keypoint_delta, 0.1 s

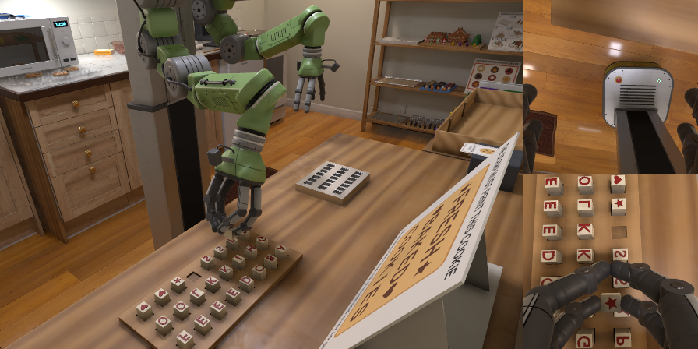R -75 402 573, -28 88 -38, -80 1 60, 0, tips 18 -7 146, 18 6 146, -18 16 147, -18 -16 147. L 158 359 1226, 0 100 0, -46 0 -89, 126, tips 18 74 147, 18 -74 147, -18 -74 147, -18 74 147. Base. Camera 486, -1 46 89, 100 2 0

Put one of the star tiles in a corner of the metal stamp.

R537501537499500502499500502t500502499i500496498m500495498r500506498 L500500500500500500500500500 B500500500
